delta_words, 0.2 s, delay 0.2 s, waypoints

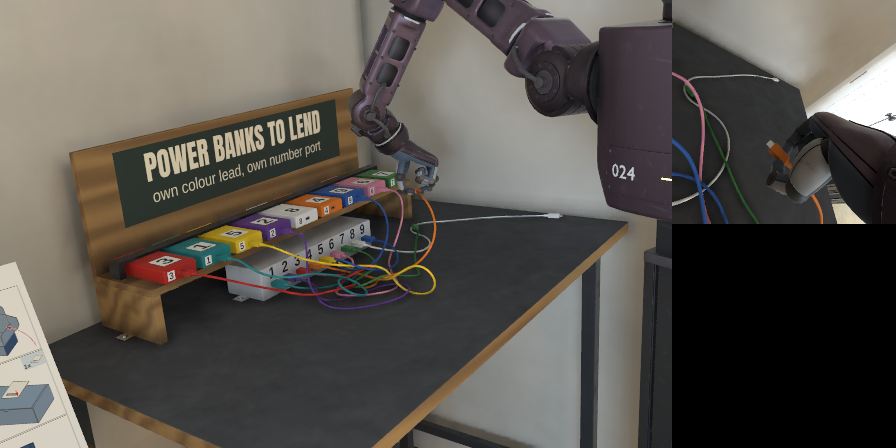R 127 351 1318, 0 100 -1, 95 0 32, 2, tips 17 27 91, 16 47 90, 5 38 53, -9 36 47, -18 35 43. Base. Camera 1322, -2 29 96, 100 9 0

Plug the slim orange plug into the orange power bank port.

R left 40 down 10 ccw 17 close 2t501509496i501491495m500499500r500499500l501499500 B500500500
